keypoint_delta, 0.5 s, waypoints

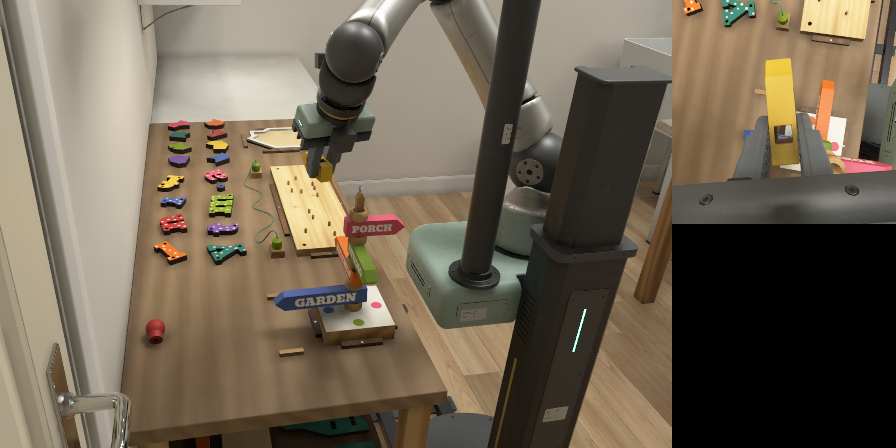R -7 397 923, -18 91 37, 90 0 43, 20. Base. Camera 679, 2 48 88, 100 -4 0

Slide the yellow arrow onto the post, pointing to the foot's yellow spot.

R548488470537500521505500496 B500500500
